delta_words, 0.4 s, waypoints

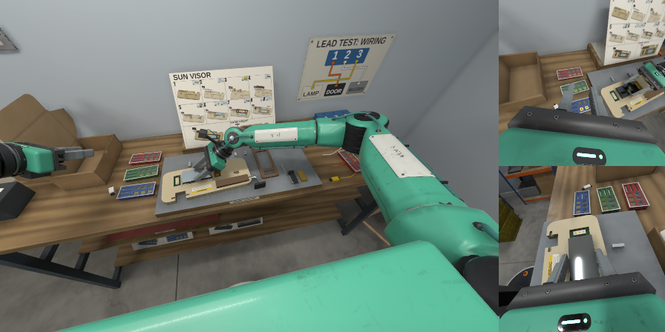R -198 495 413, -75 63 -22, -29 -1 96, 54. L -458 321 339, 18 59 79, 97 1 -23, 30. Base. Head -12 48. Camera 561, 0 74 67, 100 0 0

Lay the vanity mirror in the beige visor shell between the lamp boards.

R down 7 tipaway 0 close 10 L right 0 B500500500
